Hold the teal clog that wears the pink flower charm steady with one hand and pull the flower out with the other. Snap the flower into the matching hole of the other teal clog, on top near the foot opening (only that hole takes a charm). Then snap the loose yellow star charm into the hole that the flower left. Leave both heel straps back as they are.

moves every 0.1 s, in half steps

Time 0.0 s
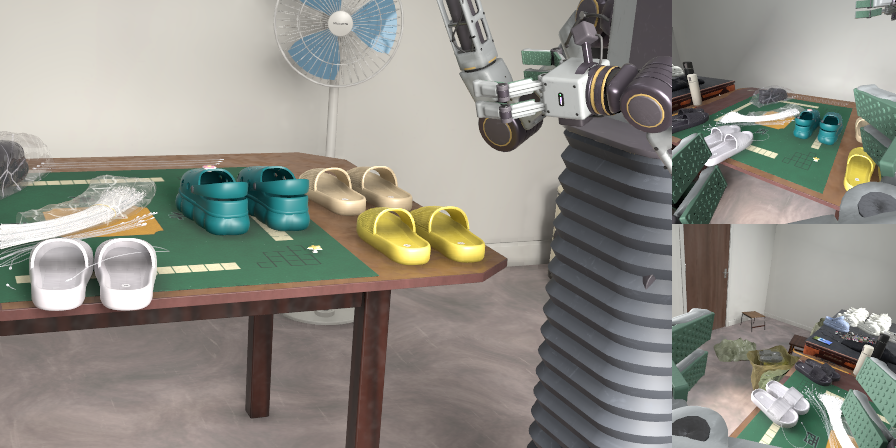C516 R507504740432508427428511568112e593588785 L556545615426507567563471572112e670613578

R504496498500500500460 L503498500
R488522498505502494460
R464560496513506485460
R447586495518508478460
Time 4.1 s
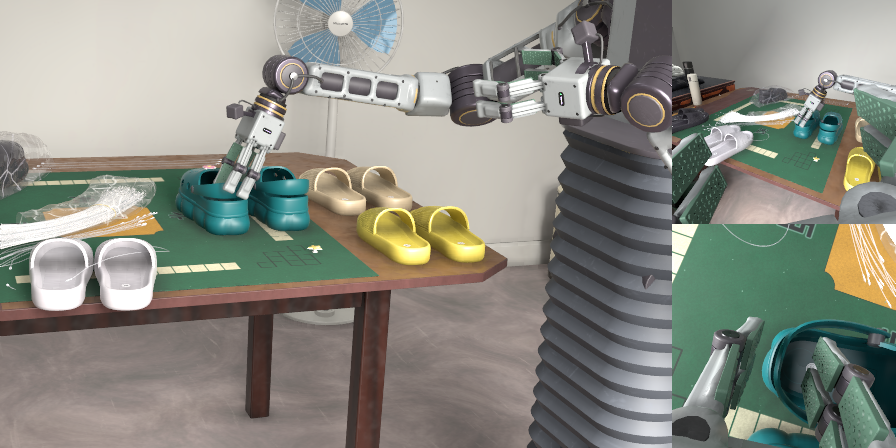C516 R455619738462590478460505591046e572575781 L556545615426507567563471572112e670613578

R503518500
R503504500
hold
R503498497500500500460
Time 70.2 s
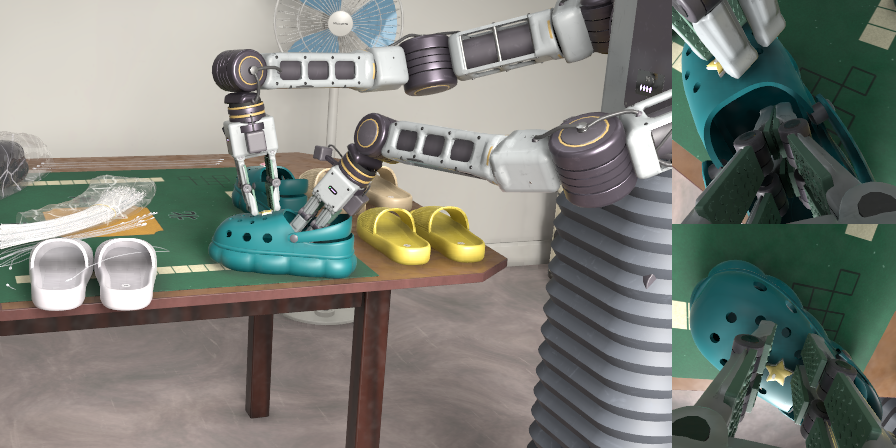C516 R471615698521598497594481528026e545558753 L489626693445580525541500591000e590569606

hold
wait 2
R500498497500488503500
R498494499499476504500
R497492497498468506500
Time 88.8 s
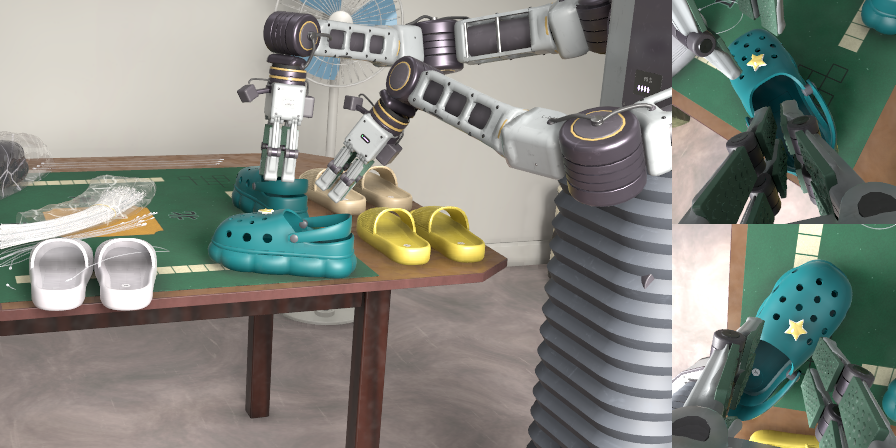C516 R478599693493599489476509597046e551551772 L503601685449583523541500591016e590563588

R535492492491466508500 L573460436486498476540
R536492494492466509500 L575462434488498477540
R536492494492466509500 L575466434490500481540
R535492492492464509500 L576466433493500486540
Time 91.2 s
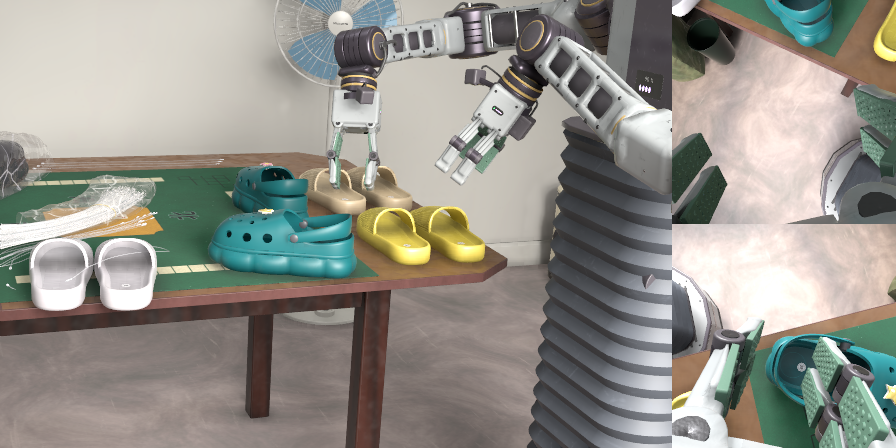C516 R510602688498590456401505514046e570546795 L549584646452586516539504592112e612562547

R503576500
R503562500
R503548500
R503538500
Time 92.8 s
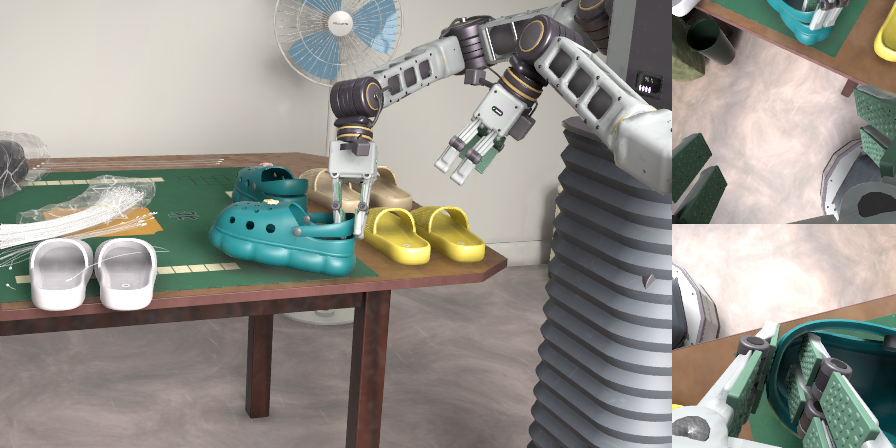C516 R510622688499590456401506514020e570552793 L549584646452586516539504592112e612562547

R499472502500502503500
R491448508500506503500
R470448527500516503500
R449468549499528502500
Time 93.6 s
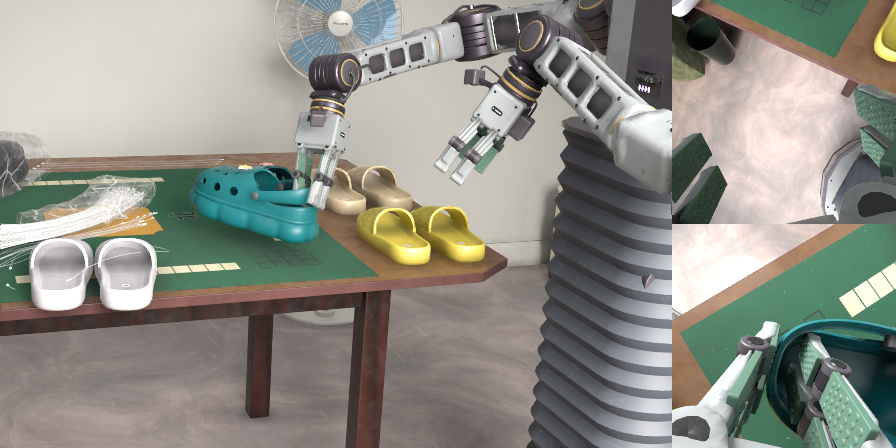C516 R490614706484590459413507549020e573546797 L548584646452586516539504592112e612562547

R435494563500536503500
R434494565502536501500
R434496565502538501500
R434496565503538503500
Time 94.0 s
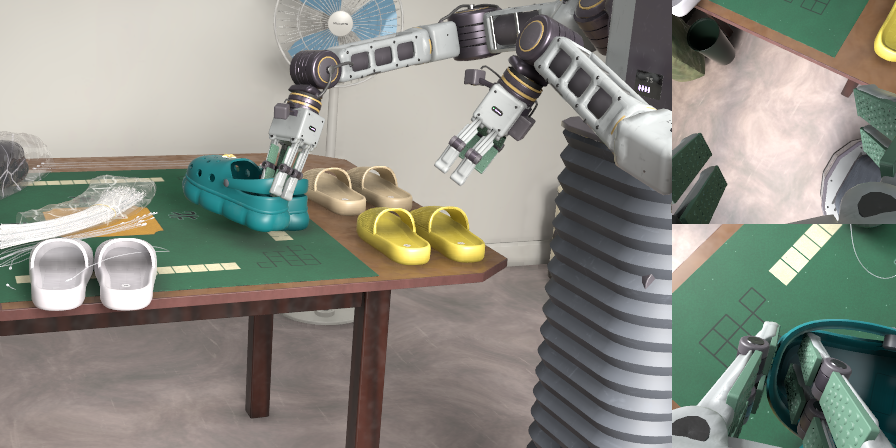C516 R475614720473590465430507571020e573545796 L549584646452586516539504592112e612562547

R434494565502536504500
R435494563500536503500
R435498563502536501500
R439504561503536503500
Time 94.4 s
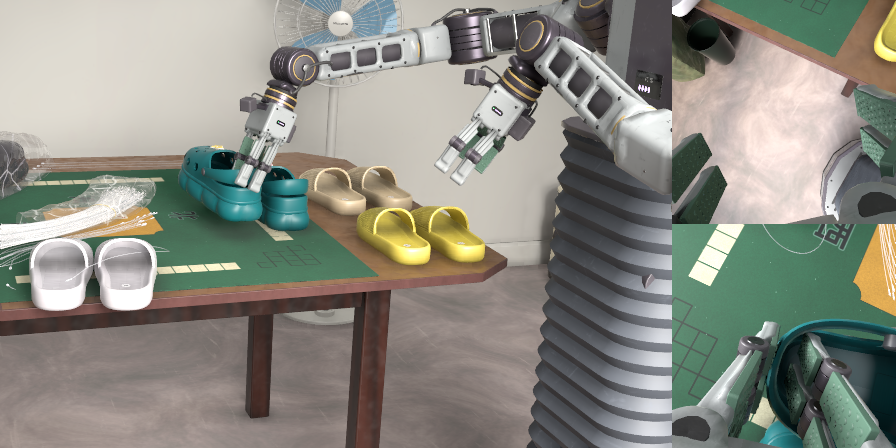C516 R459614733465590474452507587019e570547794 L549584646452586516539504592112e612562547

R459518541503524503500
R481532520502512501500
R496534505e490510490
R503524500503502503500
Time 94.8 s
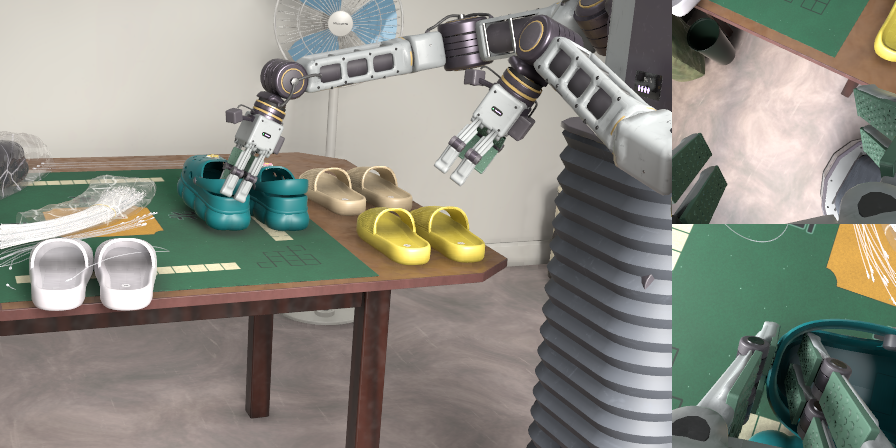C516 R455621738462590477460506591019e568550791 L549584646452586516539504592112e612562547

R504508498
R504500498502500501525
hold
hold
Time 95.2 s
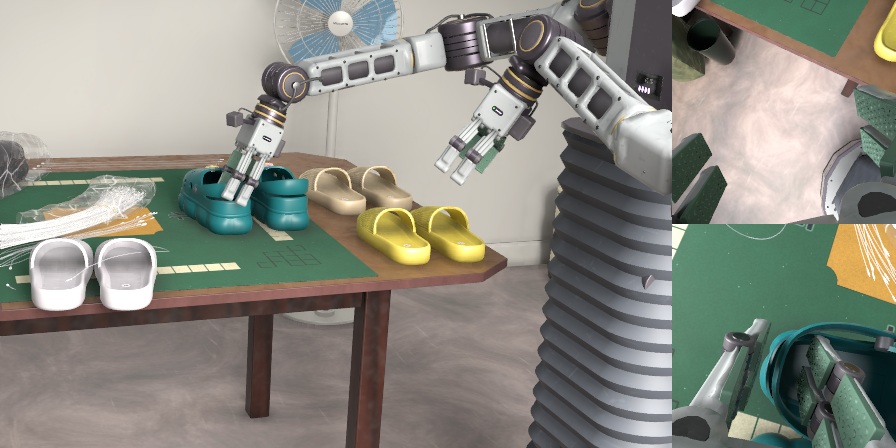C516 R455622738462590478460505592035e568550791 L549584646452586516539504592112e612562547

hold
hold
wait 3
R504494498
hold
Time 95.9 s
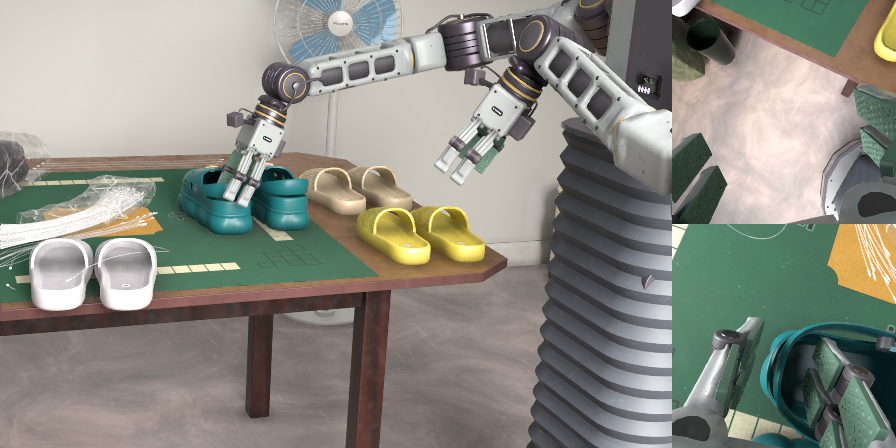C516 R455622737462590478460505591046e568550791 L549584646452586516539504592112e612562547

hold
hold
R503464500
R503432500
R507418498
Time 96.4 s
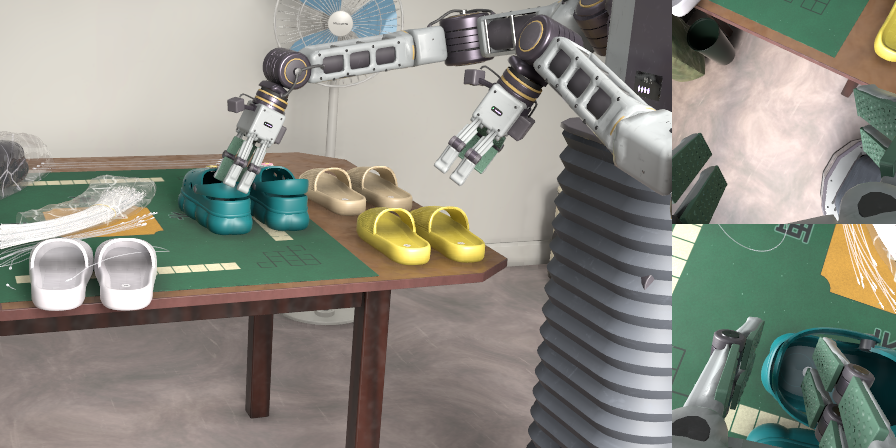C516 R455615738461590478460505592046e568548793 L548584646452586516539504592112e612562547

R517424496503502500540
R535428495509504502540
R556436495515506504540
R569444495519508505540
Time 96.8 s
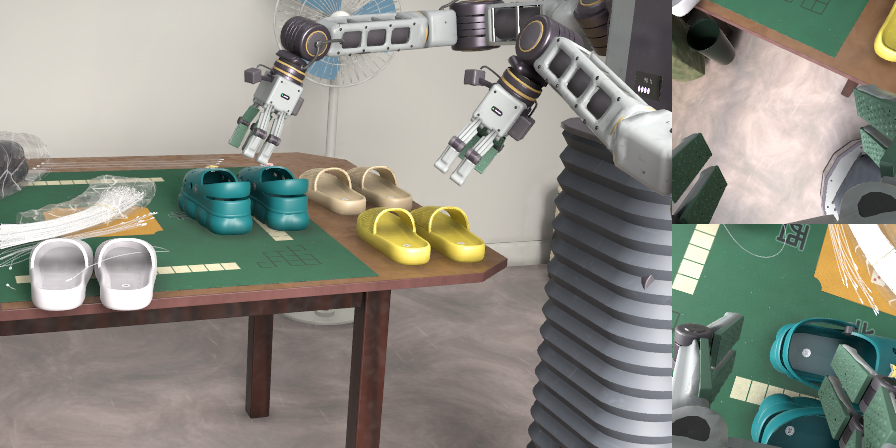C516 R464599737458590487463497593087e573541797 L549584646452586516539504592112e612562547

R576450493521510507535
R579452492521510507500
R573456493519510505500
R545472496512506502500
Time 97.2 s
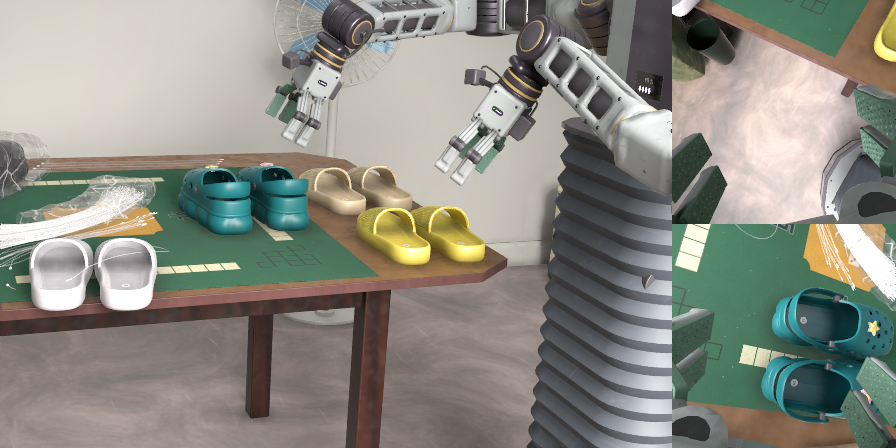C516 R478590736453588501470483594112e580534803 L549584646452586516539504592112e612562547

R517488498
hold
R501498498500500500500
hold
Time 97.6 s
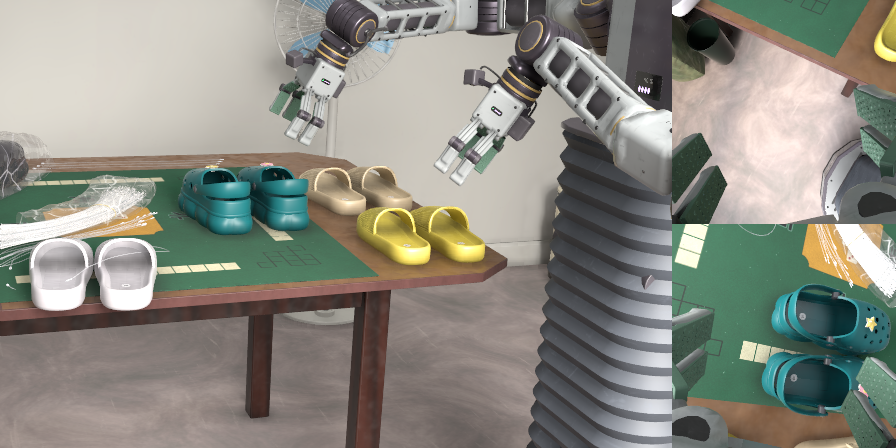C516 R480589736453588503471481594112e580533803 L548584646452586516539504592112e612562547

hold
hold
hold
hold
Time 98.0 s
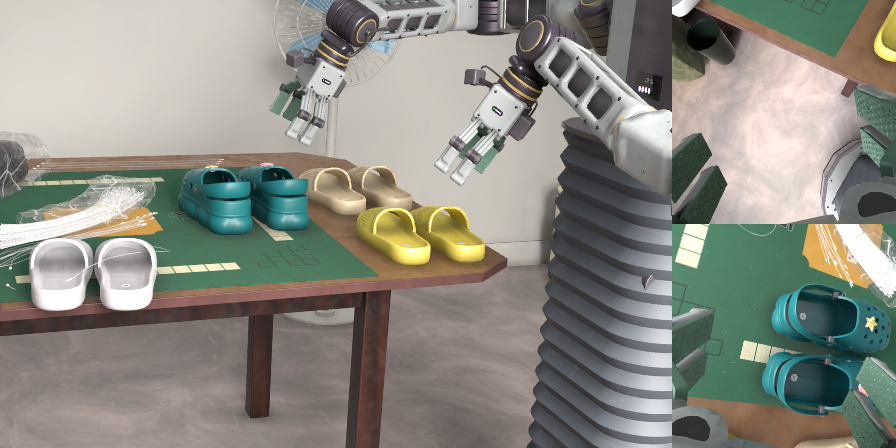C516 R480589736453588503471481594112e580533803 L549584646452586516539504592112e612562547

hold
hold
hold
hold
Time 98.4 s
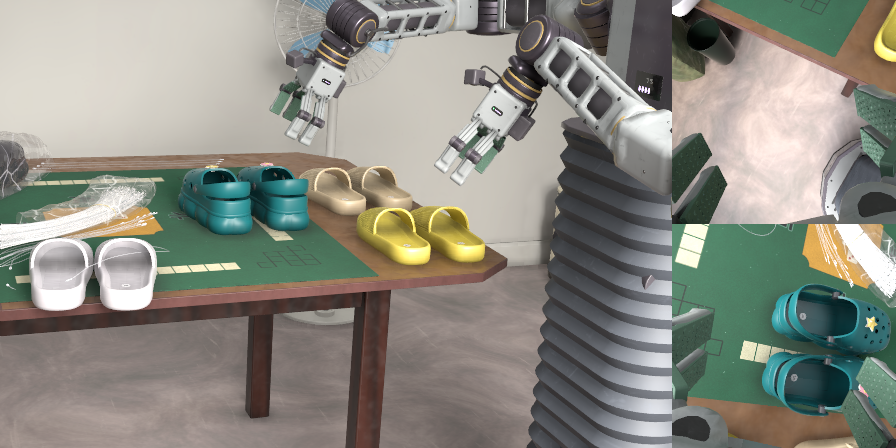C516 R480589736453588503471481594112e580533803 L549584646452586516539504592112e612562547

done
